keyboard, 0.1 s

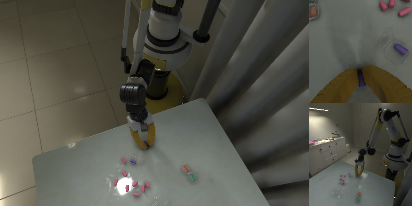R 41 842 270, 24 88 -42, -86 0 -50, 8. Camera 852, 8 87 49, 100 -9 0

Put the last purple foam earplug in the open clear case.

> a3 r12 s3 q3
